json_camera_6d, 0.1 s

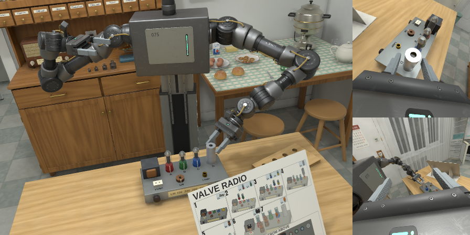R -297 -278 1223, 96 14 -23, -27 55 -79, 110. L 153 120 1278, -65 76 -4, -53 -42 74, 54. Base. Camera 912, -7 -85 -53
{"right": {"position": [-0.297, -0.278, 1.223], "rotation": [-0.011, -0.826, -0.564, -0.269, 0.546, -0.794], "gripper": 0.110}, "left": {"position": [0.153, 0.120, 1.278], "rotation": [-0.545, -0.503, -0.671, -0.528, -0.416, 0.741], "gripper": 0.054}, "base": [0.000, 0.000, 0.000]}

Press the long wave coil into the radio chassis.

{"right": {"position": [-0.297, -0.278, 1.223], "rotation": [-0.011, -0.826, -0.564, -0.269, 0.546, -0.794], "gripper": 0.110}, "left": {"position": [0.193, 0.099, 1.270], "rotation": [-0.553, -0.499, -0.667, -0.520, -0.418, 0.745], "gripper": 0.054}, "base": [0.000, 0.000, 0.000]}
